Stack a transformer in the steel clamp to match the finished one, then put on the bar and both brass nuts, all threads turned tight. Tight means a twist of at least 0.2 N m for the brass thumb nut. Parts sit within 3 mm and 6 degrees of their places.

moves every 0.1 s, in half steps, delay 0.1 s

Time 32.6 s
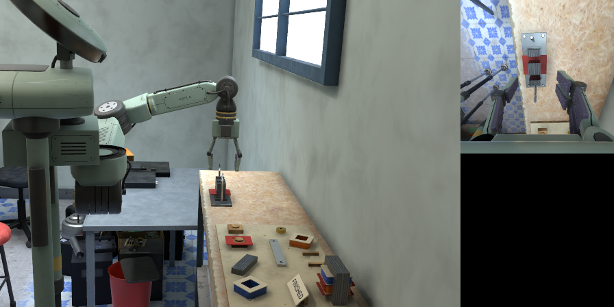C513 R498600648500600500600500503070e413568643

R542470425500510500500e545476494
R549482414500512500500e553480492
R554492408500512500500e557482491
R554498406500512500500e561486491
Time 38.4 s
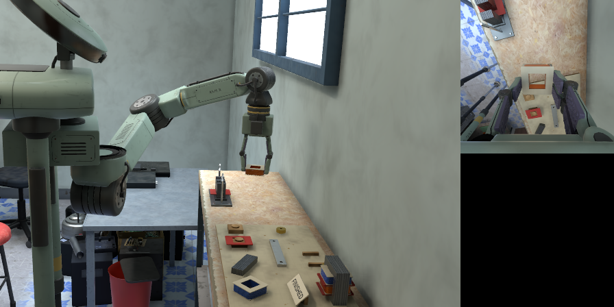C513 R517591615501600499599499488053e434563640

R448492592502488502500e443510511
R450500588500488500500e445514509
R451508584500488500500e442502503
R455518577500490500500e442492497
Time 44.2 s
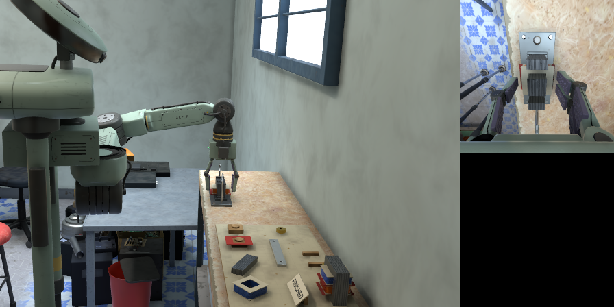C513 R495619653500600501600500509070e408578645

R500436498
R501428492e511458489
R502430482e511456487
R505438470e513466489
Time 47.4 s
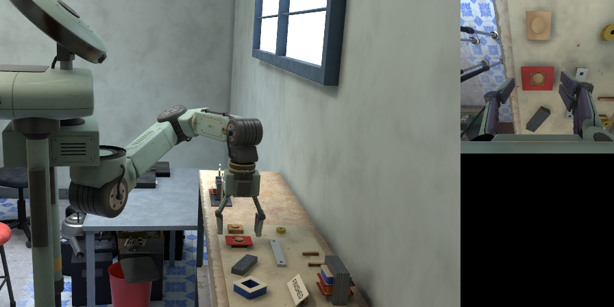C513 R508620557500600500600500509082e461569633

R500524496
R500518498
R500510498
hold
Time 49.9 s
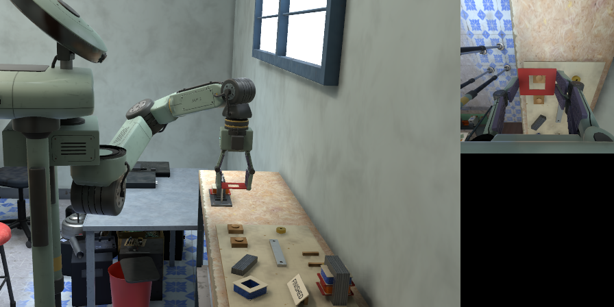C513 R503597597500600499600500508065e431567642

R485490607e441500505
R485490605e448496500
R487492605e450488494
R487496605e462496497
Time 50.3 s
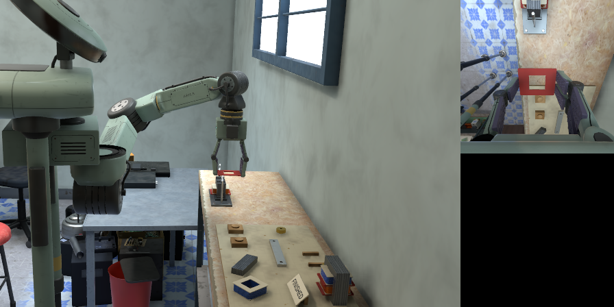C513 R500595620500600499600500509065e418566642

R487502605e472508502
R488512599502502500500e470496495
R488520595e474496496
R489532581e484514505
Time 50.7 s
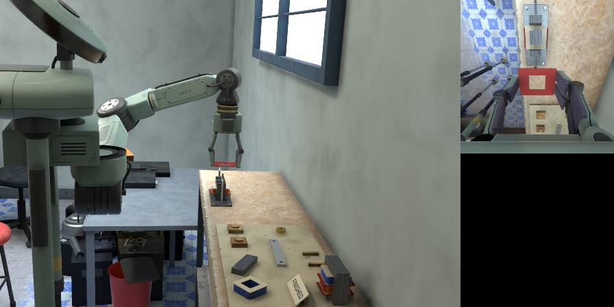C513 R497597640500600499600500508065e412566642

R492544568e487526509
R496550546e489528509
R498550526e491530509
R497542514e492520505
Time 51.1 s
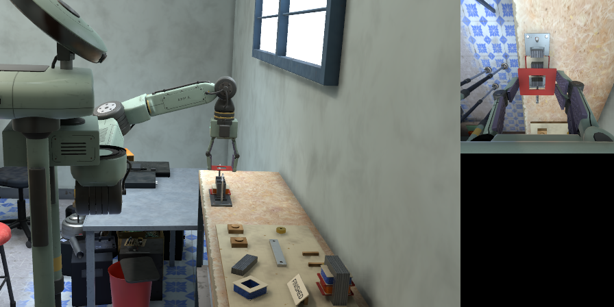C513 R495607653500600500600500508065e409572644

R499528506
R500516500
R500508498
R500504500
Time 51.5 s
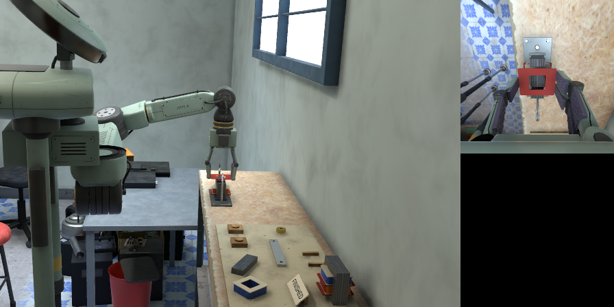C513 R495612654500600500600500508065e408574644

hold
hold
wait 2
R502500500500498500500
R502504500
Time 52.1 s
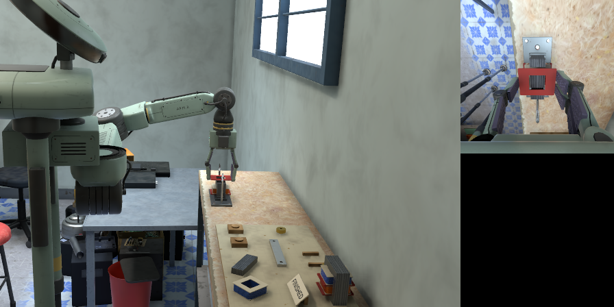C513 R495612654500600500600500508065e409574644

R500506500
R500506500
R500504500
R500506500
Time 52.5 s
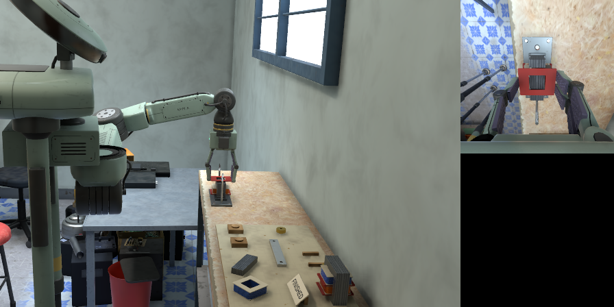C513 R495613654500600500600500509065e409575645

R500506500
R500508500
R500510500
R500512500
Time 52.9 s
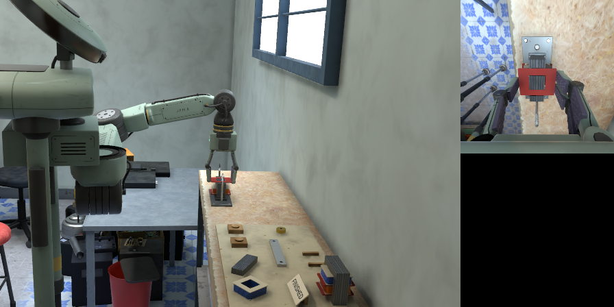C513 R495615654500600500600500509065e408576645

R500512500
R500512500
R500510500
R500510500
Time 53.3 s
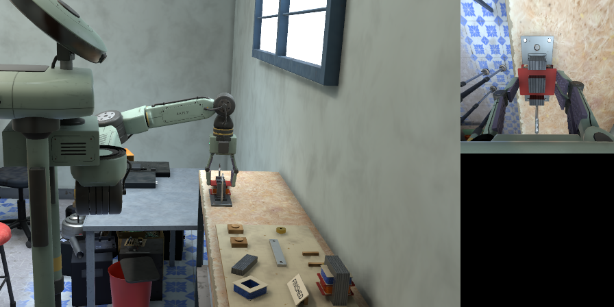C513 R495617654500600500600500509065e408578645

R500508500
R500506500
R500504500
R500506500
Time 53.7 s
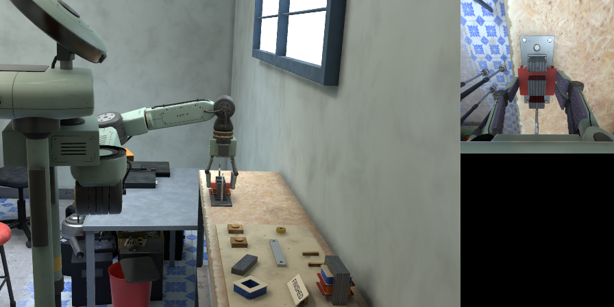C513 R495619654500600500600500509065e408578645

R500506500
R500500500
hold
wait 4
R500500500500500500517
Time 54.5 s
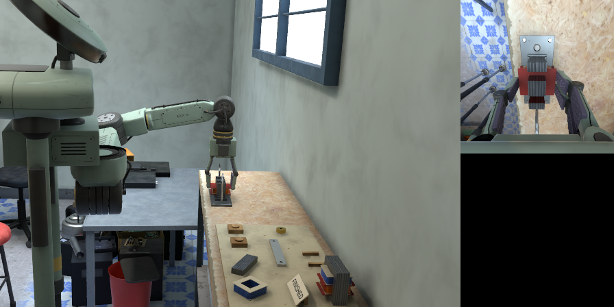C513 R495619654500600500600500509065e408579645

hold
hold
hold
hold
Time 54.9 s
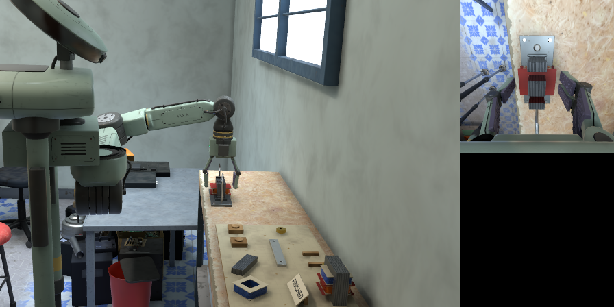C513 R495619654500600500600500509082e408579645

hold
R500496500
R500484500e497478494
R500468500500500500488e497452486
R500446498500498500500e501450484
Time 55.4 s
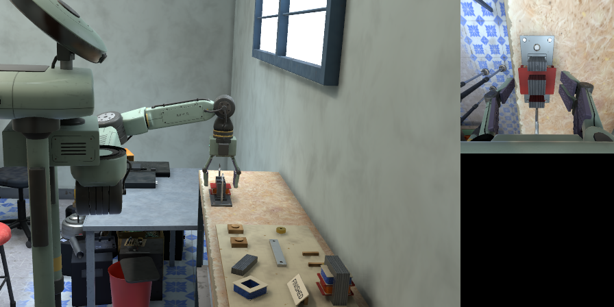C513 R495617654500600500600500509082e408574644

R501430490e507458487
R502430474500496500500e509464489
R506440456500494500500e509464487
R509452439500492500500e511472489
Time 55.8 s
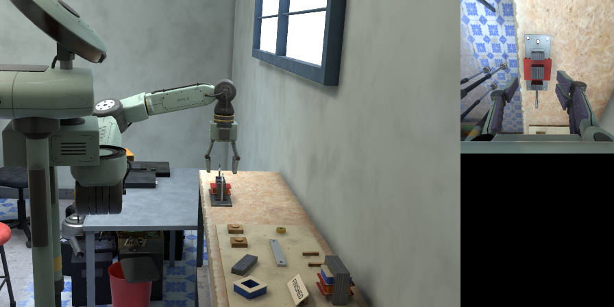C513 R496601649500600500599500512070e409565641

R509462420500490500500e514486495
R510476408500490500500e518494500
R511484397498490502500e526496500
R513494397498490502500e530496501
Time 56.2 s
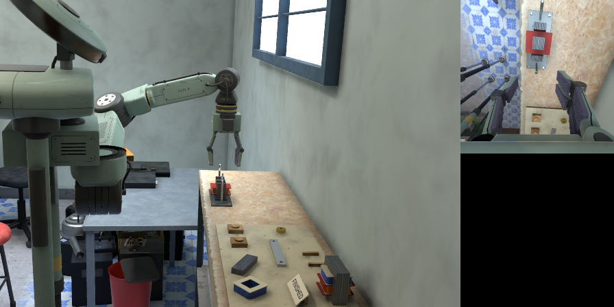C513 R498594629500600500598500519070e413562640

R513500395498488500500e532492499
R513504395498488500500e536490497
R511508393498488500500e545490496
R513508395498488500500e556502499
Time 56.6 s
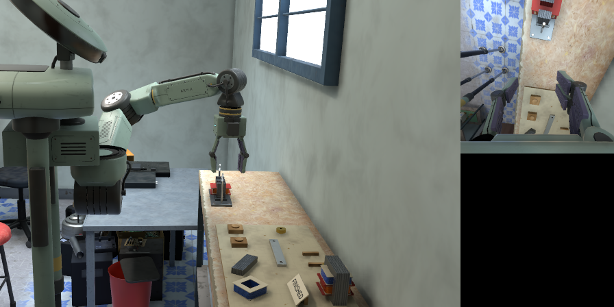C513 R501595605500600500596500528070e421560640

R513508395498488500500e561494493
R513508393500486500500e561482485
R511506391500486500500e572490484
R513508393498488500500e578496482
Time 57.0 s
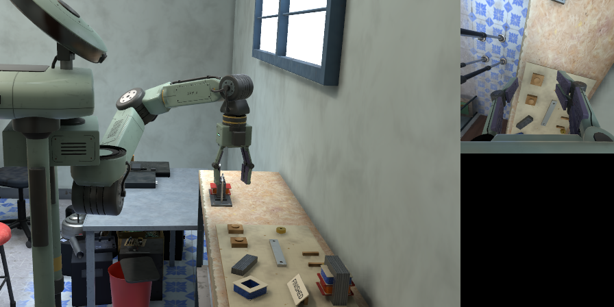C513 R503596585500600501593500537070e436558637

R513508395498488500500e586500477
R513506393498486500500e597508472
R513508395498488500500e595510466
R513508393498488500500e598510456
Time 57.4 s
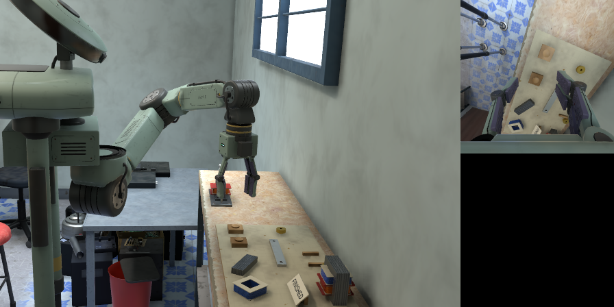C513 R506598561500600501589500545070e456558630

R513506395498488500500e591502447
R513506395498488500500e589504439
R513508395498488500500e592516431
R511510395498488500500e585514425
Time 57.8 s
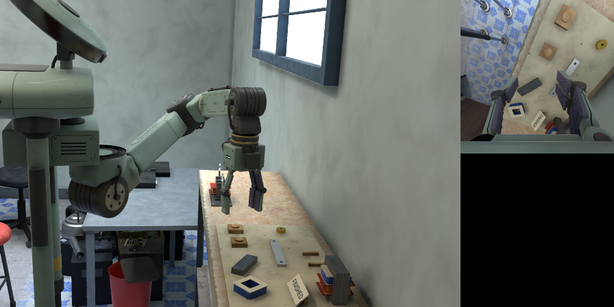C513 R508599537500600500585500553070e477559616

R513510397500488498500e571502420
R511512393500488498500e571510414
R513522399498490500500
R512534407498490500500
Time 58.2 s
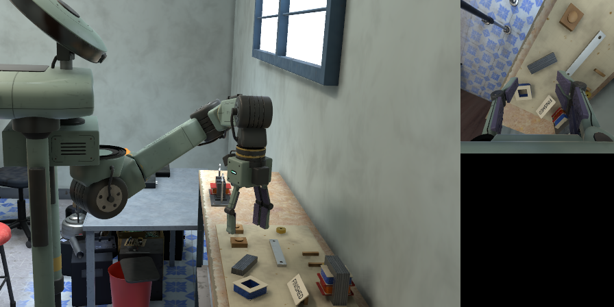C513 R511602514499600501580500561070e492561597

R509542420498490498500
R507550444498494498500
R507552466498496500500e524532474
R505540484498496500500e521540490
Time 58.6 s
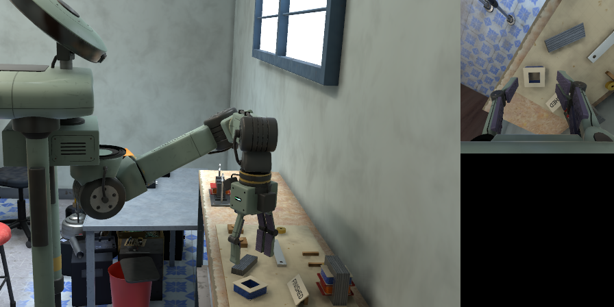C513 R513613498500600501576500566070e499565586

R502526494e514532499
R500514500
R500508500
hold
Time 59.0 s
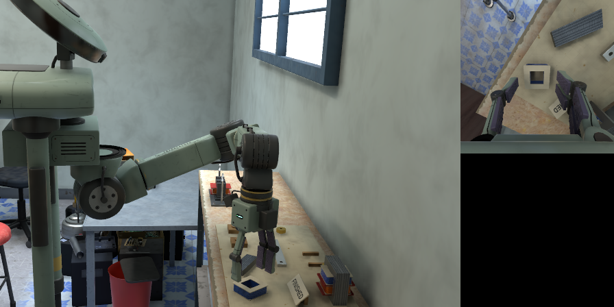C513 R513617497500600500575500566070e501569586

hold
R500502502
R500508500
R500516500
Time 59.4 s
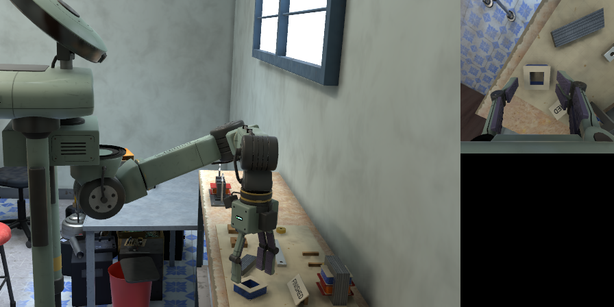C513 R513618497500600500575500566070e501570586

R500524498
R500528498
R500522498
R500514500
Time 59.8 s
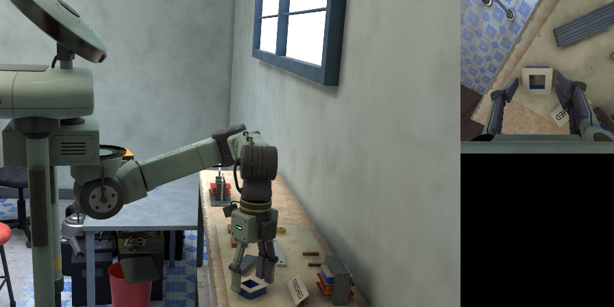C513 R513623497500600500575500566070e502572586

hold
hold
R500500500500500500479
hold
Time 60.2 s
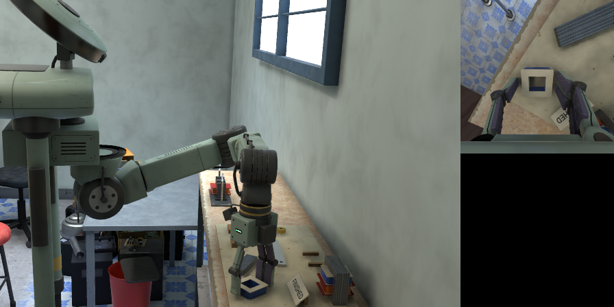C513 R513624497500600500575500566067e502573586

hold
hold
hold
hold
